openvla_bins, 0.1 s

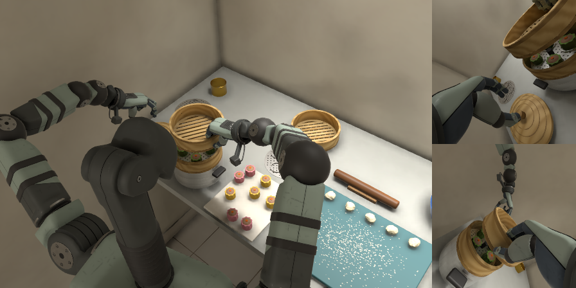R -8 -4 1183, -25 47 85, -73 -66 16, 2, tips 13 31 104, 17 46 105, 4 44 105, -11 44 102. L -220 -79 1304, 18 62 76, -77 57 -29, 44, tips 12 -11 104, 20 -67 105, 5 -68 105, -8 -34 55. Base. Camera 1022, -7 -69 -72

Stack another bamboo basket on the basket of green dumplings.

128 129 129 128 128 128 0 128 128 128 128 128 128 128 128 128 128 128 128 128 128 128 128 128 128 139 128 128 128 128 128 128 128 128 128 128 128 128 128 128 128
